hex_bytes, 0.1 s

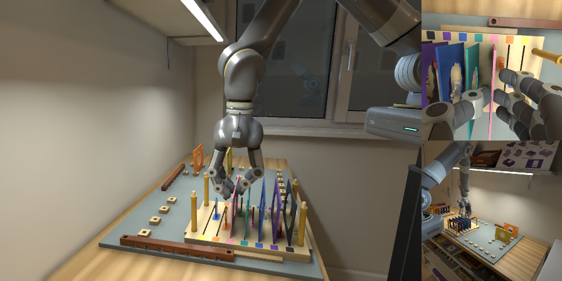R 63 228 531, -1 100 1, -98 -2 21, 0, tips 0 -11 175, 30 18 178, 0 10 175, -30 18 178. Base. Camera 361, 0 21 98, 100 -1 0

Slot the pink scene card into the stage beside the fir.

800800800800800800E928007CD8008008008008007F37F3800800800800800800
